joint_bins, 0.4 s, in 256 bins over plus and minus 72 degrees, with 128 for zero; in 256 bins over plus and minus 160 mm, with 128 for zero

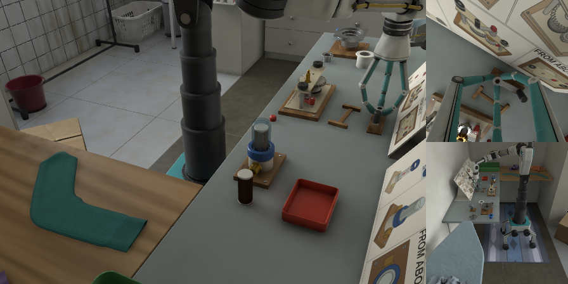R joints 69 35 -83 76 -106 81 -44, 577 -139 850, 0 1 -100, -8 -100 -1, 17, tips 0 -14 198, 13 8 199, -14 8 199. Torso joints 434. Base. Camera 543 -1125 1377, -34 76 -56, 92 38 -5

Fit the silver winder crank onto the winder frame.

130 135 131 147 129 137 172 3 128 129 128 126 127 128 130 126 127 128 128 128 128
